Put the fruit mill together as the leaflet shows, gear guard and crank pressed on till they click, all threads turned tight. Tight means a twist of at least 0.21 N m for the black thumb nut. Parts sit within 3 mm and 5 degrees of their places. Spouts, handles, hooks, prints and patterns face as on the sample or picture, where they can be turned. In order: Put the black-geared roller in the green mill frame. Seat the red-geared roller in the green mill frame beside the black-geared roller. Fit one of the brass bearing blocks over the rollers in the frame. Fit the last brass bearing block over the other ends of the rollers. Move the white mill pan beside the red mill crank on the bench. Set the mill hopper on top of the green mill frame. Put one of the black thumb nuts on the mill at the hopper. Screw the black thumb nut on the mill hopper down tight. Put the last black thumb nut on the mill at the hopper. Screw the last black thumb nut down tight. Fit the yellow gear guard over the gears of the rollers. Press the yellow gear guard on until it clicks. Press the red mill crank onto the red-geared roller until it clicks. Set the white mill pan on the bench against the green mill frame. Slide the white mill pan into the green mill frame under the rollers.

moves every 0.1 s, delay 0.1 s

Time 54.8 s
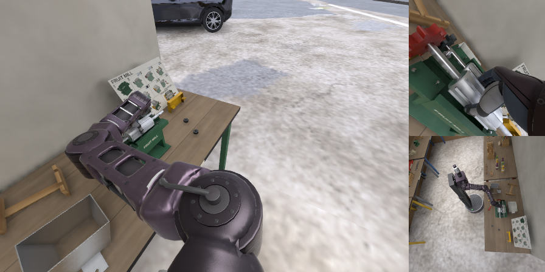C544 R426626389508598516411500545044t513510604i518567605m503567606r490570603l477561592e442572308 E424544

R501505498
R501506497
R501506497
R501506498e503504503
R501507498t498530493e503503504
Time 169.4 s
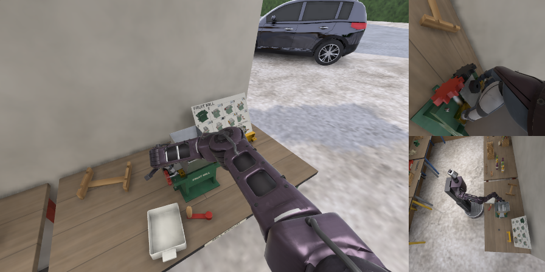C539 R465646376537591517449504586049t513500605i514586604m505537562r492534555l482533550e517572326 E471538

hold
hold
R506499500
R512499500i500498500
R515499497
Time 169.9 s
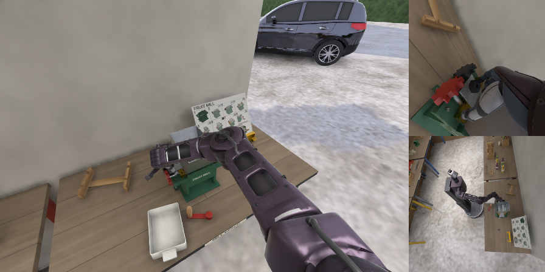C539 R466645376537591518449504586046t513500605i513580605m505537562r492534555l482533550e518572327 E471538

R513500491
R509500486i500496501
R504499483i500494502
R497499482i501493502
R491500484i502492502
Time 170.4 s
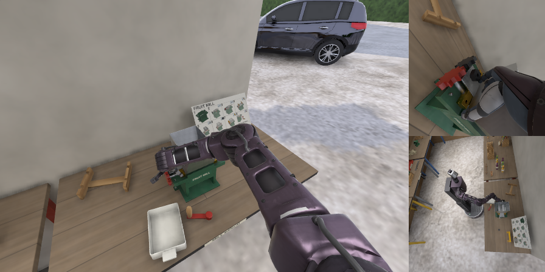C539 R471645372537591518449504586047t513500605i510582605m505537562r492534555l482533550e524571328 E471538

R485500487i503494501
R481501492i504497501
R481501499i504502500
R484501506i504506500e484500497
R489500512i502509499
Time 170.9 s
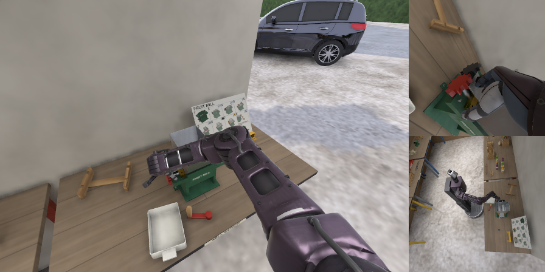C539 R465646369537591517449504586040t513500605i514568606m505537562r492534555l482533550e520572328 E471538

R495499515i501512499
R502500516i500517499
R509500517i497520498
R515501514i496515497
R517500506i495507498
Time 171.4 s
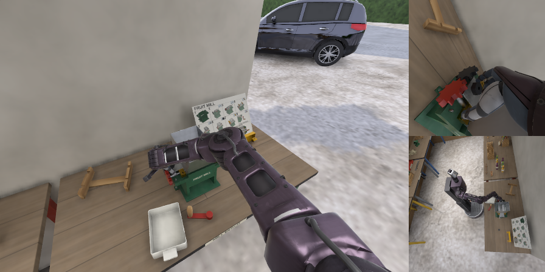C539 R465646376537591518449504586047t513500605i516583605m505537562r492534555l482533550e517572327 E471538

R515498497i498498500
R512498491i499494501
R507499487i500493501
R503500484i500494501
R497500483i501493502
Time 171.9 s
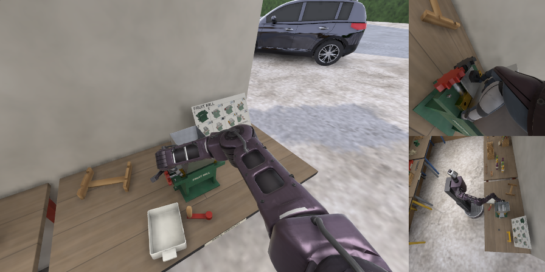C539 R471646374537591518449504586047t513500605i511584604m505537562r492534555l482533550e523571328 E471538

R491500483i502492502
R485500486i504493502
R481501491e484500498
R481500500i504502500
R484500507i503505500
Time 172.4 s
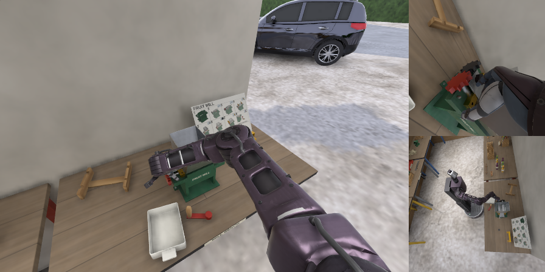C539 R466646369537591518449504586041t513500605i512571606m505537562r492534555l482533550e521571328 E471538

R490500513i502508499
R496500515i500512499
R502500517i500516499
R508500518i497520498
R516501515i496517497
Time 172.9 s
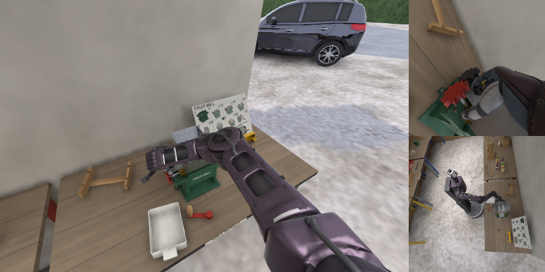C539 R463645374537591518448504585043t513500605i517576606m505537562r492534555l482533550e517572327 E471538

R518500507i495508497
R515499497i498499500
R511498490i499494501
R507499486i500493502
R504500484i501493502
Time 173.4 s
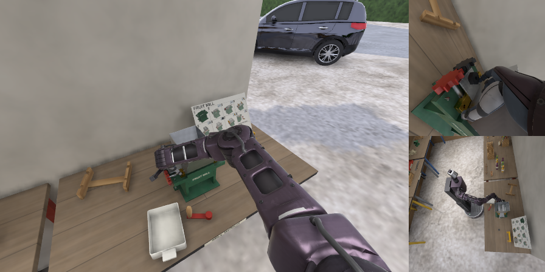C539 R470645375537591518449504586047t513500605i512584604m505537562r492534555l482533550e522572328 E471538

R498501484i501493502
R492500484i503491502
R485500486i504492502e489499498
R481501491e483500498
R480501499i504501500
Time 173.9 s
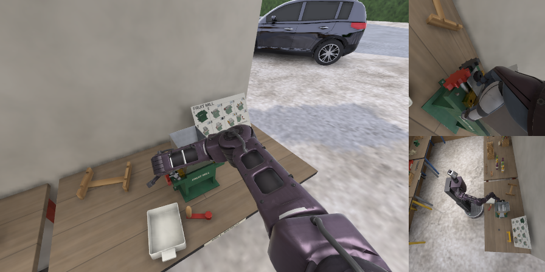C539 R468646369537591518450504586042t513500605i512572606m505537562r492534555l482533550e522572328 E471538

R484501506i503505499
R490499512i502508499
R496500515i500512499
R502500517i500516499
R508500518i499520499
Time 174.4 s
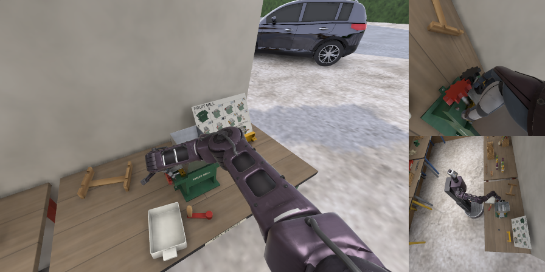C539 R462646372536592517448504585038t513500605i517565606m505537562r492534555l482533550e517572327 E471538

R516501515i497519497
R517501509
R512499506i496500499
R504498506i497494501
R491498502i498493502
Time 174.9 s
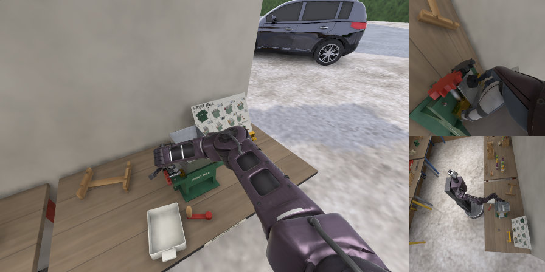C539 R468646378537591518449504586048t513500605i513585604m505537562r492534555l482533550e519572327 E471538

R483500498
R486500497i500497501
R493499497
hold
hold
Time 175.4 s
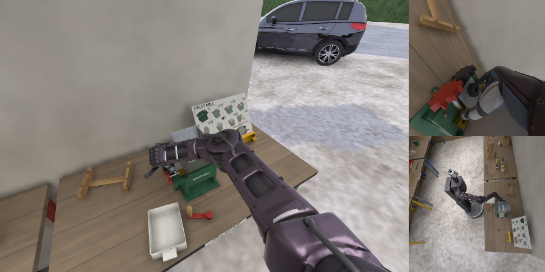C539 R464646378537591517449504586045t513500605i512579606m505537562r492534555l482533550e516573326 E471538

hold
hold
R498500500500501501500t500511500i500490500
R498500501500503502500
R499500501500504502500t500510500i500490500
R499499501500504502500t500503500i500497500
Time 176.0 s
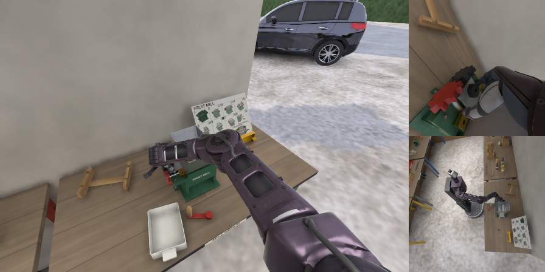C539 R463646378536592517450504587034t513508605i512571606m505537562r492534555l482533550e515574326 E471538

R499499501500504503500t501521496i502478496m500500498r500500499l501500499
R499500501500504503500t504541485i506460484m500500497r500500497l501500498
R499500501500504503500t506549474i508452472
R499500499500504503500t499488502i500504500m500500502r500500501l500500501
R498499499500503503500t499485502i501506501m500500502r500500502
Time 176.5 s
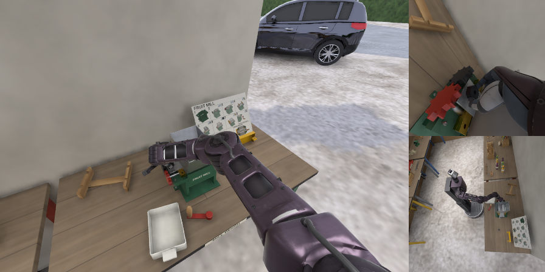C539 R463646379533593514456502590010t513525602i512560604m505537560r492534553l482533548e514575325 E471538

R497500500500503502500t499483502i500507501
R498500501500504502500t500490501i500505501m500500501r500500501
R499499501500504503500t500507500i500496500
R499499500t500509500i500495500
Ri500495500
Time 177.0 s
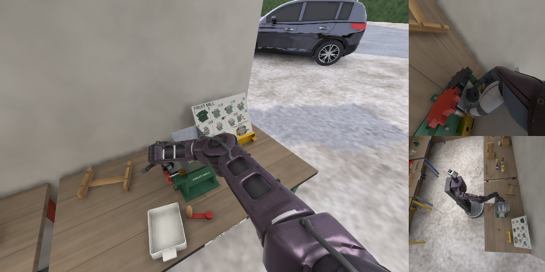C539 R462646380529595512462500593028t512511605i513566606m505536562r492534555l482533550e513576325 E471538

Rt500505500i500495500
Rt500505500i500495500
Rt500500499i499494500
Ri500494500
Rt502522493i503480493m500500499r500500499l500500499
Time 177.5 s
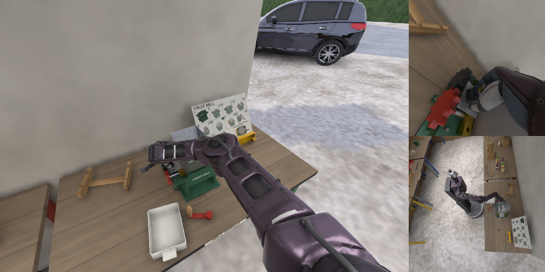C539 R462646380529595512463500593016t512519605i513559606m505536562r492534555l482533550e513576325 E471538

Rt505541481i507463480m500500497r500500497l500500498
Rt509552466i511455465
R499499498500502500500i510456466m500500497l501500498
R498499499501511500500i510455465m500500497r500500498l501501498
R497498501501521500500t509547467r500500498e475503490
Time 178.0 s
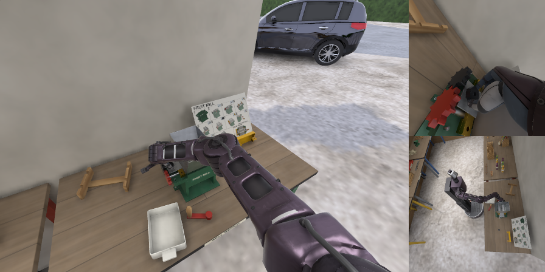C539 R462647380529595511464500593011t512523604i513557604m505537559r492534553l482533548e513576325 E471538

R497498503501526500500t509546468m500500497r500500498l500500498
R497498503500526500500
R498498502500518500500m500500497r500500498l500500498
hold
hold
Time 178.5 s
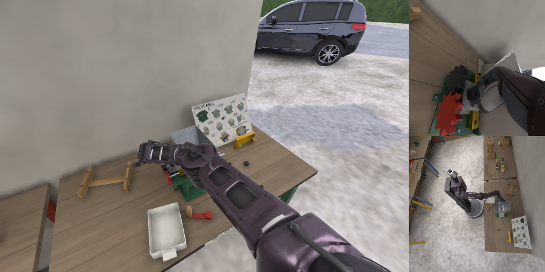C539 R462647380531595500499500600010t507525603i513558604m505537555r492534550l482533545e499580319 E471538

Rt514546468i510453467m500501498r500501498l500501499
hold
Rt508527489i504472489m500500499r500500499
Rt499500500i500499500m500499501r500499501l500499501
Rt499498500i500502500
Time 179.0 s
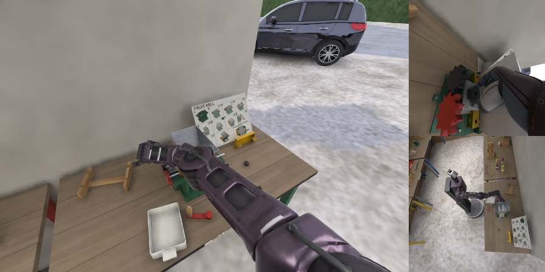C539 R462647380531595500500500600011t508524603i513558604m505537553r492535548l482535544e498580318 E471538

Rt499498499i500505500
Rt501491499i500509501m500500503r500500502l500500501
Rt504491500i500508501m500500505l501499502
Rt506493501i500503501m500500505r500501504
R500499499t504498501i500499500m500500505r500500504l501499502
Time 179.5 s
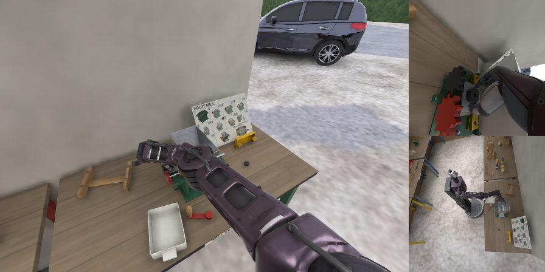C539 R462647381531595500500500600024t508514603i513566605m505536556r492534550l482533545e498579318 E471538

R500499499500494500500t502501501m500500504r500499503
R500499498500484500500t501502500r500500502l500500501
R501499497500472500500l500500502
R501499496500461500500r500500501e545486520
R501499496500455500500r499500501e546486516
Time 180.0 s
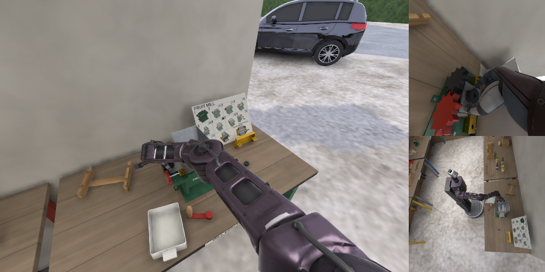C539 R462646381531595505486500599025t512513604i513565605m505536562r492533554l482532548e507577322 E471538

R501500496500453500500l500500501e542488511
R501500497500456500500e532492508
R501500497500463500500
R500499498500475500500t500505500i500496500
R500498499500488501500
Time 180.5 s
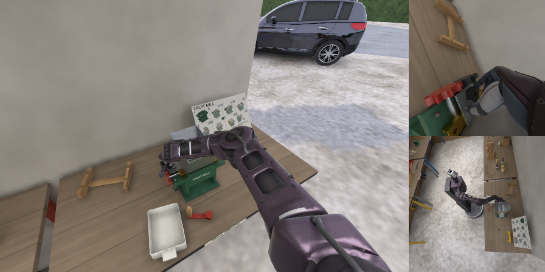C539 R462647380519595525420500560025t513513604i513565605m505536562r491534555l482532550e524572328 E471538

hold
Rt500504500i500496500
R500500498500500500500
Rt500503500
Rt500498500i500497500
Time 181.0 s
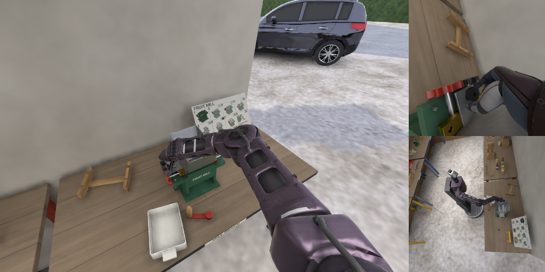C539 R462647380515595527414499550017t513519604i513560605m505536562r491534555l482532550e526572328 E471538

Rt501508499i501493499
Rt503529489i504473489m500500498r500501498l500501499
Rt506545475i507459475m500500497r500500497l501500498
R499499499500504500500t507548468i509456468
R499499500500512500500t507548468i510455467m500500497r500500498l501500498
R498499500500522500500m500500497r500500498l501500498
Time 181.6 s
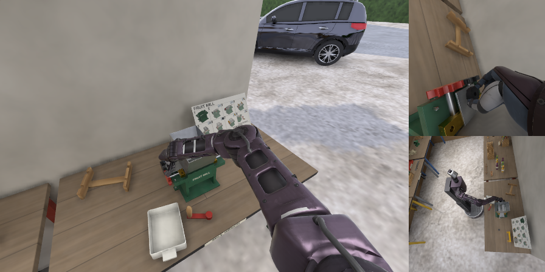C539 R462647380516595526415500553011t513523604i513558604m505536559r491534553l482533548e526572328 E471538

R497498501500530500500t508545469i510453466r500500498e481504497
R496498502500535500500t508544470m500500497r500500498l500500498
R496498503501537500500
R497498503501537500500i510453467m500500498r500500498l500500498
R498498503501536500500
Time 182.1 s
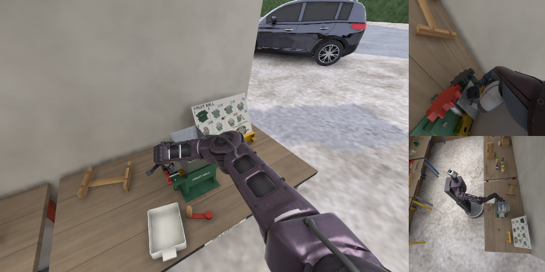C539 R462647380527595514454500589011t512524603i513559603m505536555r492534550l482533545e517575326 E471538

R498498503501534500500t508545469i510453468m500501498r500501498l500501499
R498498503501528500500
R499498503501520500500
R500498502501510500500
R500498502
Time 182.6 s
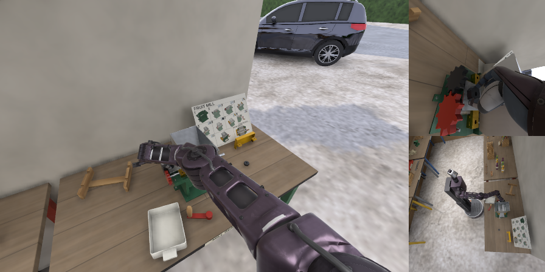C539 R462647380531595501499500600011t511524603i513559603m505537553r492534548l482534544e501580319 E471538

hold
Rr500501499l500501499
Rt507537480i507461480
Rt502514496i502485496l501500500
Rt500499500i500501500r500499501l500499501
Rt500498500i500504500
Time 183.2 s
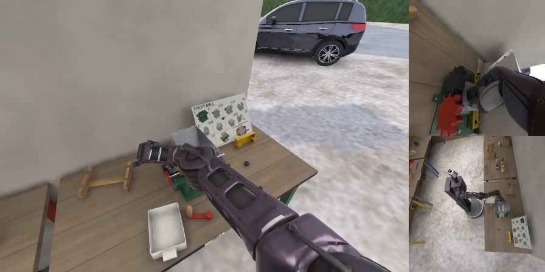C539 R462647381531595501500499600013t511522604i513558604m505537553r492535547l482534543e499580318 E471538

Rt500497499i500506500
R500499500500500500500t501491499i499510501m500499504r500500502l500500501
Rt501492500i499506501m500500505r500501504l501499504
Rt502494501i500501501m500501506r500500504
R499499498500498500500t501499501m500500505
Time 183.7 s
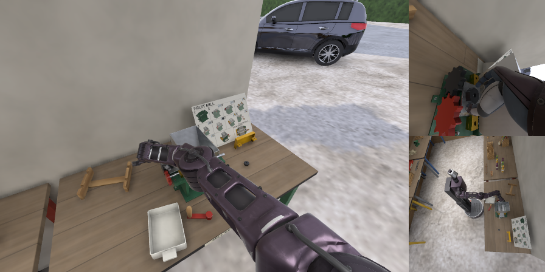C539 R462647381531595500500500600027t512512604i512567605m505537557r492534551l482533546e499580317 E471538

R500498498500489500500t500502501m500500504r500500502
R500498498500478500500t500502500m500499503r500500502l500500502e531488517
R501499497500466500500
R502500496500458500500r500500502
R501499496500454500500
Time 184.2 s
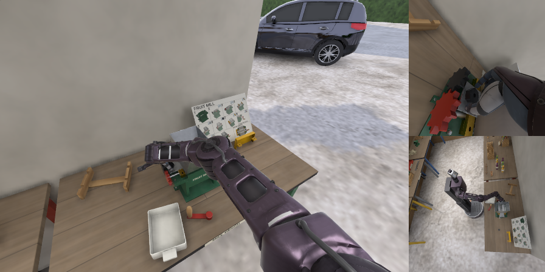C539 R462647381529595511466500594025t512513604i513565605m505536562r492534554l482532549e509577323 E471538

R501499496500454500500l500500501e537490510
R500499497500459500500e525490507
R500499498500468500500t500505500i499496500
R500499498500481500500
R500499499i500496500
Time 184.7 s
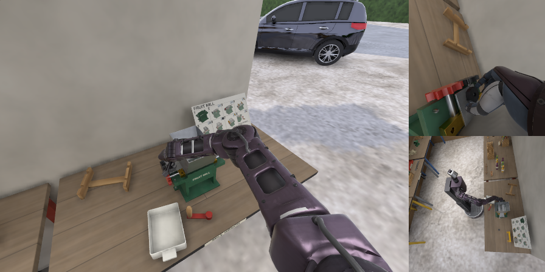C539 R462647380517595527415500553022t512515604i513563605m505536562r492534555l482532550e525572328 E471538

Rt500504500i500496500
Rt500504500i500496500
Ri500496500
Rt501508498i501491498
Rt503529489i505471488m500500498r500500498l501501498
Rt507545474i509457473m500500497
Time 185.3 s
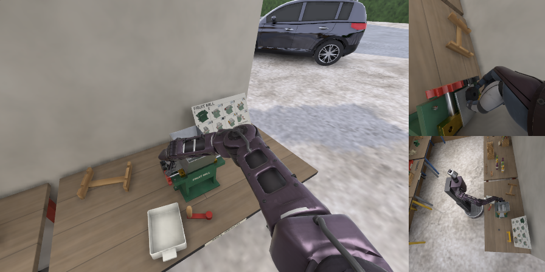C539 R462647380516595527413500550015t513520604i512559605m505536562r492534555l482532550e526571328 E471538

Rt508548468i510455467r500500497
R500499499500502500500t507547470i510457470m500500497l500500498
R499499499500509500500r500500498l500500498
R498499500500517500500t507545469i510453467m500500497r500500498
R497499501501526500500t507544470r500500498l500500498
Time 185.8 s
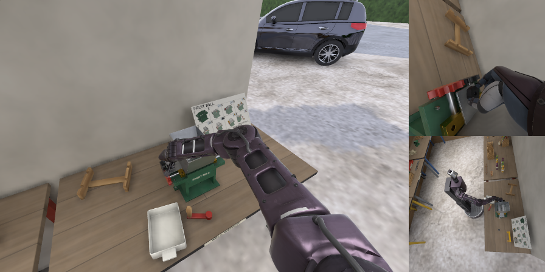C539 R462647380518595526418500557011t513525603i513559604m506536558r492534552l482533547e525572328 E471538

R496498502501532501500i510452466m500500497r500500498
R497498502501536501500e471506495
R497498503500537500500i510452467m500500498r500500498l500501498
R497498503500537500500
R498498504501536500500
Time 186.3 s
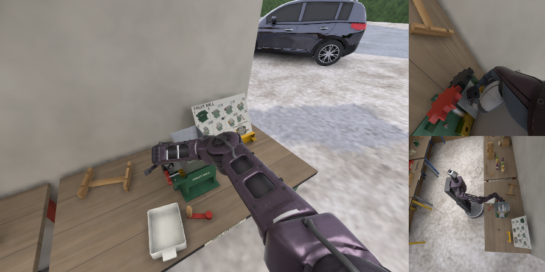C539 R462647380528595512460500592011t511524603i514559604m506536554r492534549l482534544e515575326 E471538

R499498503501531500500m500501499r500501498l500501499
R499498503501525500500
R500498503500515500500t512545469
hold
R501497502501502499500i510453468r499501500
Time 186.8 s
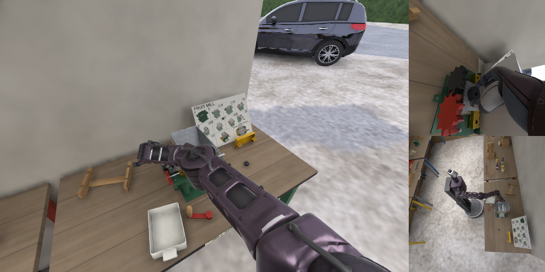C539 R462647380530595500499500600011t508525603i514559603m506537553r492535547l482535543e500580319 E471538

hold
hold
hold
Rt507527489i504472489
Rt499500500i500499500
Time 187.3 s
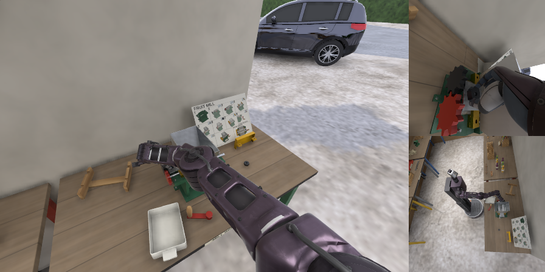C539 R462647380531595501500499600011t509524603i513559603m506537553r491536547l482535543e499580318 E471538

Rt499498500i500502500
Rt499498499i500505500
R501498500500500500500t501491499i500509501m500499502r500500501l500500501
Rt503491500i500509501m500500505r500499504l500500503
Rt504493500i500504501m500499506r500499503l500499503
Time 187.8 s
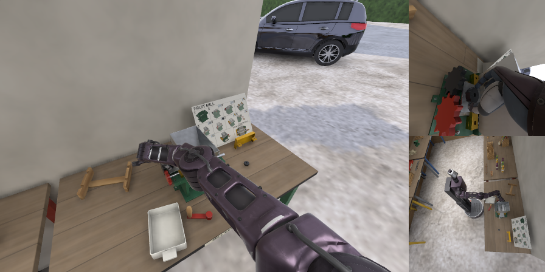C539 R462647381531595500500499600022t509516603i513565604m506537554r491536548l482535544e499580318 E471538

R499499498t503499501i500498501m500499506r500499505l501497503
R499499498500494500500i499497501m500500505r500499504l501498503
R499499498500484500500t500502501r500499504
R500499498500472500500r500500502l500500502e538488518
R501499496500461500500t500501500r500500502
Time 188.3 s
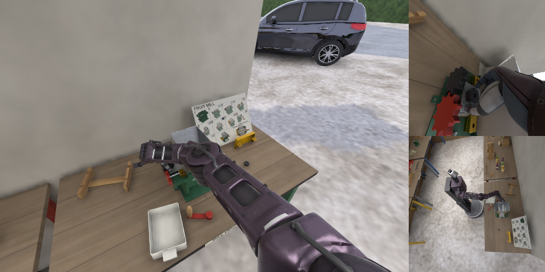C539 R462647381531595505486499599026t512513604i512565606m506537562r491534554l482533548e503579320 E471538

R502500495500455500500r500500501l500500501
R502500496500453500500e541489512
R501500497500457500500
R500499497500464500500
R500499498500475500500t500505500i500494500
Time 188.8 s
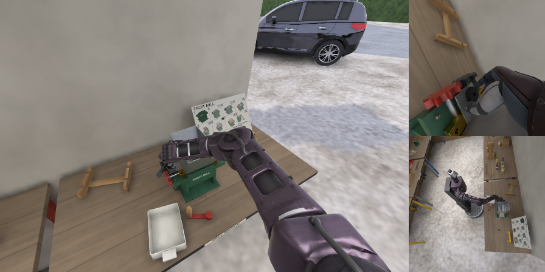C539 R462647380520595525423500564025t512514604i512565606m506537562r491534555l482533550e522573327 E471538

R500499499500487500500
Ri500494500
Rt500504500i500493500
Rt500504500i500498500
Rt500501500i500496499
Rt502521494i504476492m500500499r500500499
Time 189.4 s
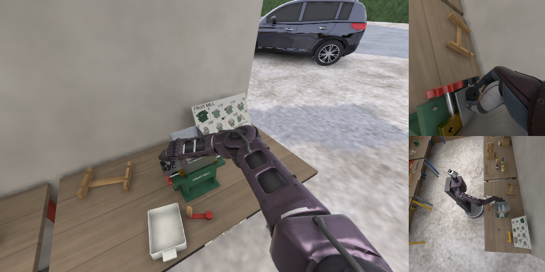C539 R462647380516595527413500550017t512518605i512559606m506537562r491534555l482533550e526572328 E471538

Rt505539481i508459477m500500497r500500497l501500498
R500499498t508549468i511452463
Rm500500497
R500498498500505500500t509548468i511452463m500500497r500500498l501500498
R499498501500513500500t510546469r500500498
R497498502500522500500t510544470m500500497r500500498l500500498
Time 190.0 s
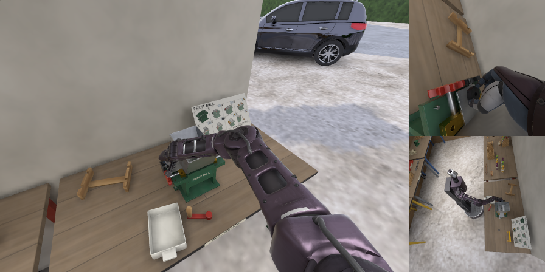C539 R462647380516595527414500552011t510525603i514559604m506537558r492534552l483533547e526572328 E471538

R497498502501530500500
R498497503501536500500t512544470i510451465m500500498r500500498l500500498e475504495
R498497503501538500500m500500498r500500498
R499497504501538500500t516544470m500500498l500501498
R500497504500538500500
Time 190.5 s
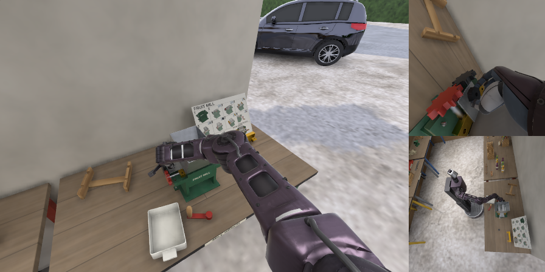C539 R462647380525595518443500582011t506524603i515558603m506537555r492534550l482533545e517575326 E471538

R501496503500535499500t519545468i509453467m500501499r500501499
R501496503500530499500
R501496502500521499500
R502497501500512499500t524546467i509454469r500501499l500501499
hold
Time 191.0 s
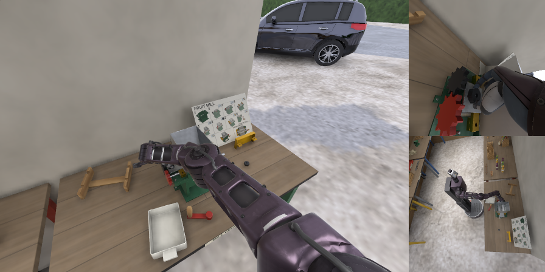C539 R462647380530595501495500600010t500524602i516556603m506538553r492534548l482534543e501580319 E471538

hold
hold
Rt525546466r499501499
hold
hold
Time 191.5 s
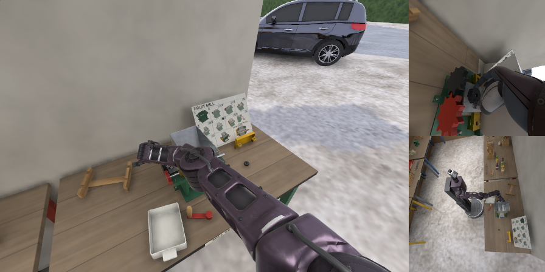C539 R461647381530595501498500600010t501524602i516557603m506538553r492535547l482535542e499580318 E471538

hold
hold
hold
hold
hold
